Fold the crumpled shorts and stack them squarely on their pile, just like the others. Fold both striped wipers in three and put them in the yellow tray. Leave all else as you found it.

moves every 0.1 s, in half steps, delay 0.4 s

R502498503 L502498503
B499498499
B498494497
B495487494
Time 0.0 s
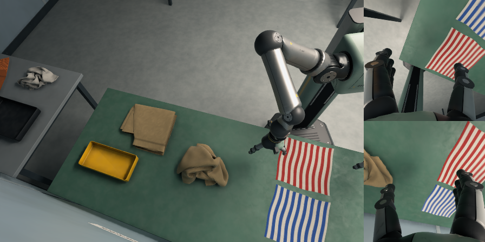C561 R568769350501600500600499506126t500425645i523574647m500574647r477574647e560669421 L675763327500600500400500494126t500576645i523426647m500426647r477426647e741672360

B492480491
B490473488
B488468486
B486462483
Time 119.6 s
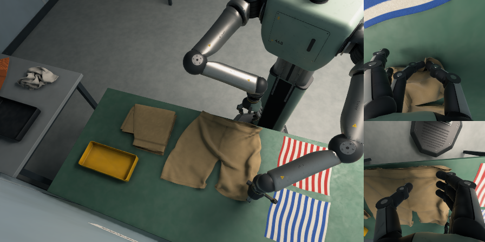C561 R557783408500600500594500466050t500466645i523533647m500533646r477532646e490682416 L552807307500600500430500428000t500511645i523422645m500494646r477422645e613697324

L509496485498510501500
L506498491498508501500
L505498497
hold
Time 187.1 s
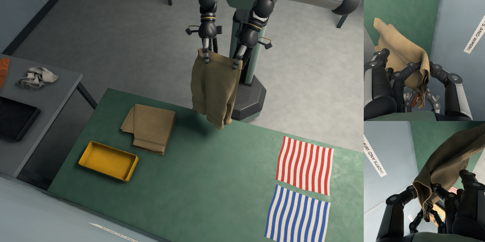C561 R503691425495569428524571566002t500487644i523578645m500507644r477581644e453653524 L531690415456569442475429434002t500512644i523422645m500493644r477422645e632655454

hold
hold
hold
hold
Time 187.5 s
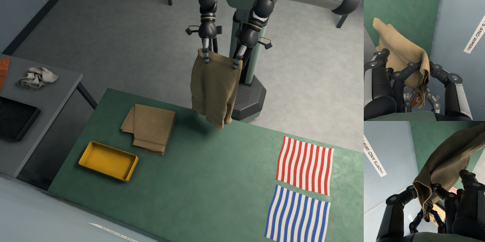C561 R503691425495569428524571566002t500487644i523578645m500507644r477581644e453653524 L531690415456569442475429434002t500512644i523422645m500493644r477422645e632655454

B503496500
B508490501
B514483502
B519477502
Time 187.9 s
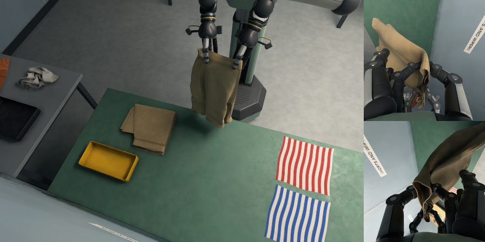C561 R503691425495569428524571566002t500487644i523578645m500507644r477581644e453653524 L531690415456569442475429434002t500512644i523422645m500493644r477422645e632655454

B524470503
B529464504
B532460504
B535456504
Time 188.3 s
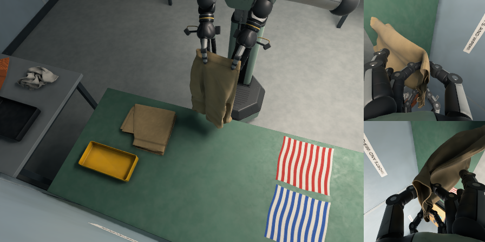C561 R500690424495569428524571566002t500487644i523578645m500507644r477581644e448653522 L528690414456569442476429434002t500512644i523422645m500493644r477422645e628655452

B538453505
B541450505
B543447505
B544446505
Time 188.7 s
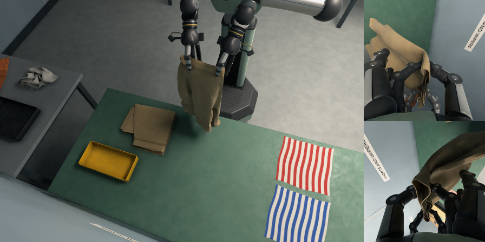C561 R483691416496569428523571567002t500487644i523578645m500507644r477581644e431653515 L510690407457569442476429434002t500512644i523422645m500493644r477422645e611655447

B544446505
B545445506
B543447506
B541449505
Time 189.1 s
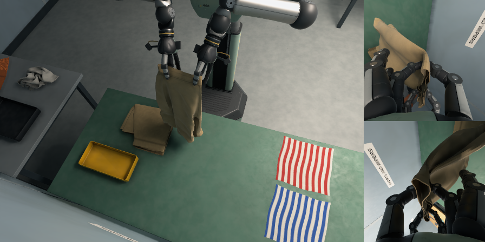C561 R459691406497569428522571567002t500487644i523578645m500507644r477581644e405653504 L486690397458569441477429433002t500512644i523422645m500493644r477422645e586655439

B538452504
B535456504
B533460504
B529465504
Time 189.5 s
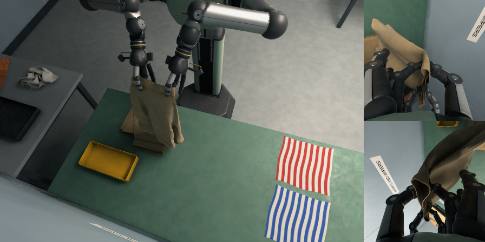C561 R432691394499569428521571567002t500487644i523578645m500507644r477581644e377653491 L460690386459569440478429433002t500512644i523422645m500493644r477422645e560655429

B524471503
B519476503
B514483502
B509489501
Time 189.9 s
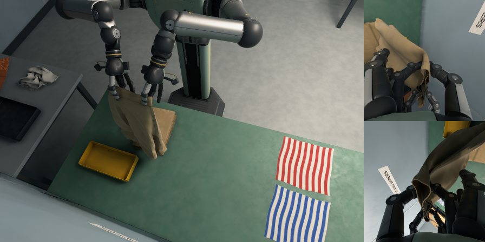C561 R410691385500569428521571568002t500487644i523578645m500507644r477581644e354653481 L438690376460569440479429433002t500512644i523422645m500493644r477422645e538655421

hold
hold
hold
hold
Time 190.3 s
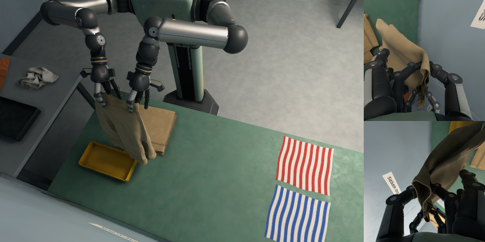C561 R398691379500569428520571568002t500487644i523578645m500507644r477581644e342653474 L426691371461569439480429432002t500512644i523422645m500493644r477422645e526655416

hold
hold
hold
hold
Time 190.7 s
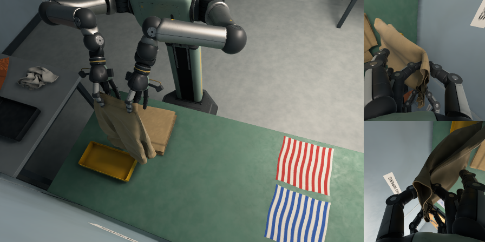C561 R398690379500569428520571568002t500487644i523578645m500507644r477581644e341653474 L426690371460569439480429433002t500512644i523422645m500493644r477422645e525655416

hold
hold
hold
hold
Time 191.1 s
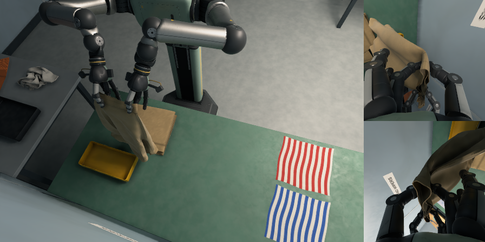C561 R398691378500569428520571568002t500487644i523578645m500507644r477581644e341653474 L426691370461569439480429432002t500512644i523422645m500493644r477422645e525655416

R500504512503500498500 L503506510503500498500
R500510523508500498500e497492507 L507512519508500498500e502492503
R503514531511502498500e498480513 L509516530511500498500e507482507
R505516539512502497500e499476514 L511518538512502497500e509478511
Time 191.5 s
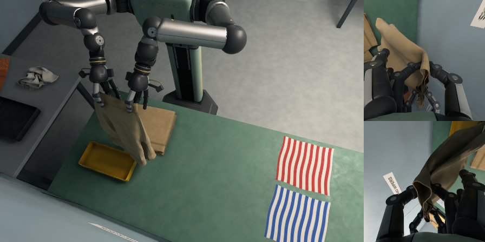C561 R398691379500569428520571568002t500487644i523578645m500507644r477581644e341653474 L426690370460569439480429432002t500512644i523422645m500493644r477422645e525655416

R508520544512500497500e497478518 L516520542512500497500e509478511
R512518547510500497500e497478518 L517518543512500497500m500534477e510478513
R512518547510500497500e497476518 L516518546511500495500e510476513
R513516548511500495500e500474519 L517518548510500497500e508474514
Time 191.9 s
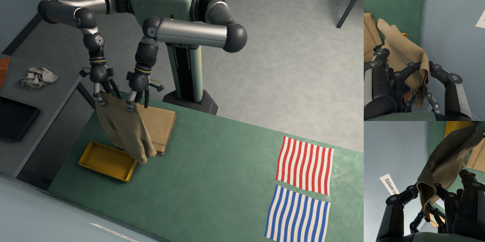C561 R398693382501572431521567571002t500488644i523578645m500507644r477581644e340651475 L426693373461572443479433429002t500512644i523422645m500493644r477422645e526653417

R513516548512500497500e502474518 L516518549510500497500e509474515
R514518550511500498500e503476517 L516516549511500495500e509476515
R514518550512500497500e503476520 L517516548512500497500e508476516
R513518548512500497500e504476518 L516518546512500497500e509476515
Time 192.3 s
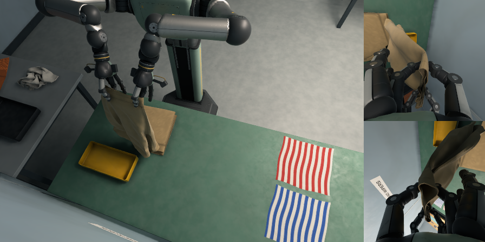C561 R400698391503578437523561576002t500488644i523578645m500507644r477581644e340646480 L429698383463578450477440424002t500512644i523422645m500493644r477422645e528647419

R515518547511500495500e503478517 L516520546511500495500e507478515
R512520547511500495500e500488512 L516520546511500495500e505486509
R512520547512500497500m500467478 L515520547512500497500e505488509
R512522547512500497500 L515520547512500497500e506484513
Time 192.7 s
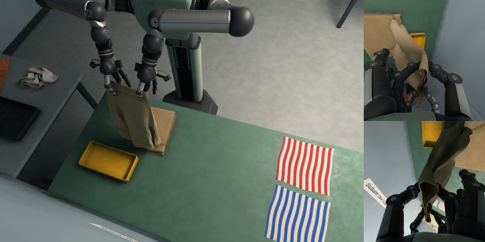C561 R403702402505583444524554581002t500488643i523578645m500507644r477581644e340640484 L432702393465582456476446419002t500512644i523422645m500493644r477422645e531641423

R512522547512500497500 L515520544511500495500e502490508
R513520548512500497500 L515520544511500495500e503502501
R512518542510500497500 L514520543511500495500e502506496
R510518536510500497500 L513518537510500497500e502506496
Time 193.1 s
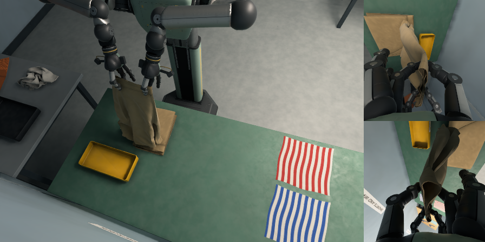C561 R406707411507587451526546585002t500488643i523578645m500507644r477581644e340636487 L435707403467587463475454415002t500512644i523422645m500493645r477422645e532637426

R509514530508500498500 L510512529508500498500
R506508522506500499500 L508508521506500499500
R504504514t500524487 L506504513
hold
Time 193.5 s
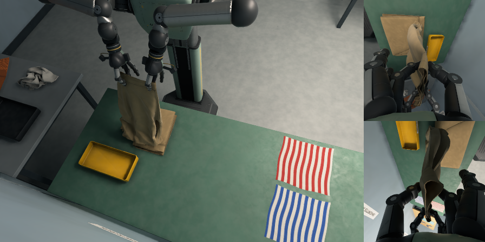C561 R409712421509590458527539588002t500488643i523578645m500507644r477581644e339637488 L438712412469590470473462412002t500512644i523422645m500492645r477422645e533636427

R499498503
L501498502
hold
hold
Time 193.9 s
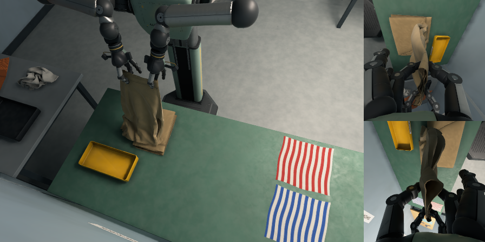C561 R411714425510592462527534590002t500488643i523578645m500507644r477581644e339638487 L440714416470592474473466410002t500512644i523422645m500492645r477422645e533637427

hold
hold
hold
hold
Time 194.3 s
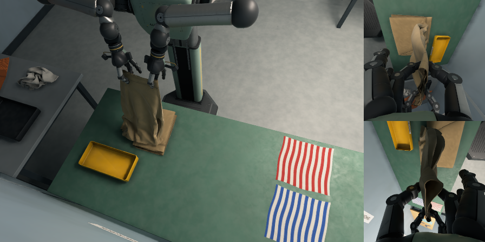C561 R411714425510592462527534590002t500488643i523578645m500507644r477581644e339638488 L440714416470592474473466410002t500512644i523422645m500492645r477422645e533637427

hold
R501498509503500501500 L504498507502500499500
R504500514504500500500 L506500513503500498500
R505500520506500499500 L507500519506500499500
R507500524508500498500 L509500523508500498500
R509500527508500498500 L509500527508500498500
R509502530508500498500 L510502529508500498500
R509502530510500497500 L510502529510500497500
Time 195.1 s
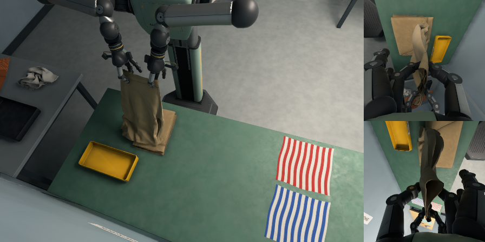C561 R411714426511592463527533590002t500488643i523578645m500507644r477581644e339638487 L440714418471592475473467410002t500512643i523422645m500492645r477422645e533637427

R509502530510500497500 L510502529510500497500
R509500527511500498500 L510502529510500497500
R510500529511500498500 L510502529511500498500
R509500527510500497500 L511502526511500498500
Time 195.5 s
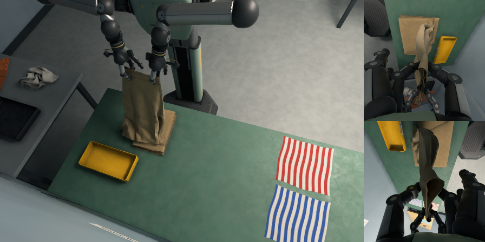C561 R413715432512594469528527592002t500488643i523578645m500507644r477581644e339638488 L442715423472594481472473408002t500511643i523422645m500492645r477422645e534637427

R507500524508500498500 L509500523508500498500
R505500520506500499500 L507500519505500497500
R504500514504500500500t500524487 L505500516503500498500
R501500509 Le501496502
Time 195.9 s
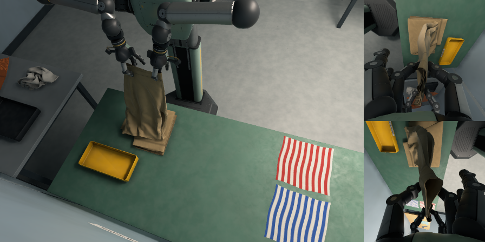C561 R415716437514596476528519594002t500488643i523578645m500507644r477581644e339638488 L444716429474596488472480406002t500511643i523422645m500492645r477422645e535638427

hold
hold
hold
hold
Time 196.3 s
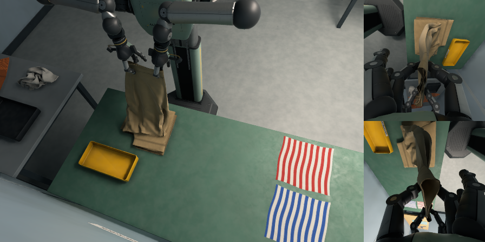C561 R416716441515597480528515595002t500488643i523578645m500507644r477581644e338639488 L445716433476597492471485405002t500511643i523422645m500492645r477422645e535638426

hold
hold
hold
hold
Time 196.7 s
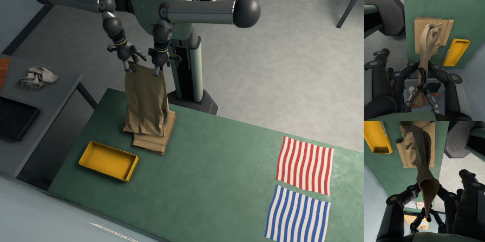C561 R416716442515597481528514595002t500488643i523578645m500508644r477581644e338639488 L445716433476597492471485405002t500511643i523422645m500492645r477422645e535637427

R503508505502500499500 L503508505502500499500
R505518509503500498500 L507518507504500500500
R506528510503500498500e501510490 L508528509504500500500
R508534509504500500500 L509534511506500499500
R509538511506500499500 L510540513506500499500
R507542512508500498500 L509542511506500499500
R505544509506500499500 L505544509506500499500
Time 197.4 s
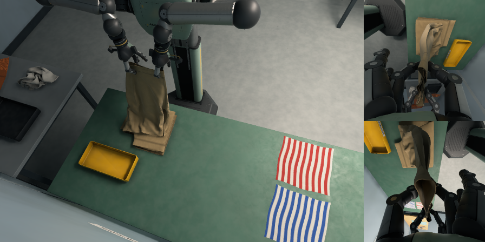C561 R417719442516597482528513595002t500488643i523578645m500508644r477581644e338640487 L446719434476597494471487405002t500511643i523422645m500492645r477422645e535639426

R502546508506500499500 L504546507506500499500
R500546504505500497500 L502546503505500497500e491524485
R501546502503500498500m500466477 L501546502505500497500e489522486
R499544503504500500500 L501546502
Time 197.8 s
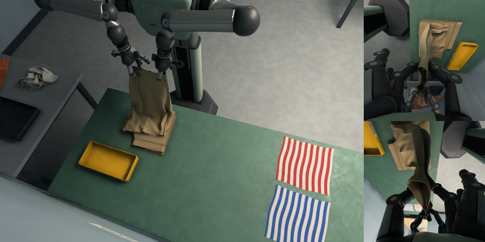C561 R418727444517598486529508595002t500488643i523578645m500508645r477581644e338644483 L447727435477597498471492405002t500511643i523422645m500492645r477422645e535644423

R499544503504500500500 L501546502503500501500
R501540502e501522486 L502540503504500500500
R501534502502500499500e503516489 L503534501
R499526503502500499500 L501526502502500499500
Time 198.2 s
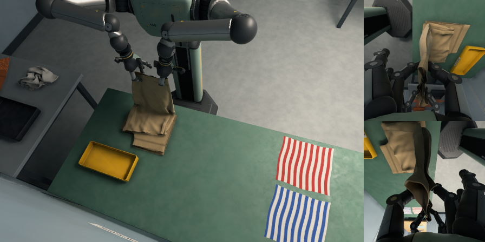C561 R419738444519598490529504596002t500488643i523578645m500508645r477581644e338650479 L448738436479598503471496404001t500511643i523422645m500492645r477422645e533649420

R499518503 L502518503
R499510503 L502510503
hold
hold
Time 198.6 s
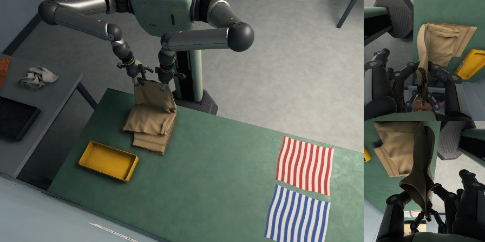C561 R419747444519598493529501596002t500488643i523578645m500508645r477581644e339655475 L448747436480598505471499404001t500511643i523422645m500492645r477422645e531655417

hold
hold
B502500500
B509502500
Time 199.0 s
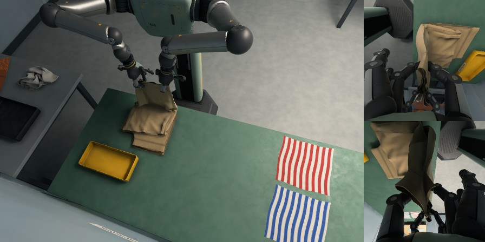C561 R419750444520598493529501596002t500488643i523578645m500508645r477581644e338657474 L448750436480598506471500404001t500511643i523422645m500492645r477422645e531657416

B521505500
B529508500
B529509500
R502500496 B520506500
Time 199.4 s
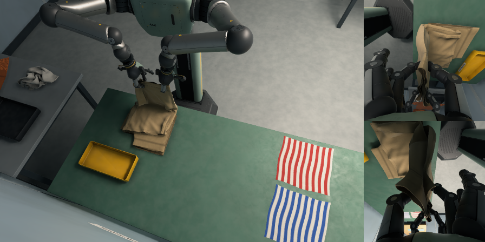C561 R418750444520598493529501596002t500488643i523578645m500508645r477581644e338657474 L448750436480598506471499404001t500511643i523422645m500492645r477422645e530657416

hold
hold
hold
R498496508500500500500
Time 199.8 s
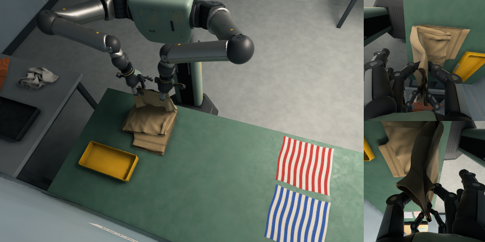C561 R418750431520598494529500596002t500488643i523578645m500508645r477581644e338657463 L447750422480598506471500404001t500511643i523422645m500492645r477422645e530657405

hold
hold
hold
hold
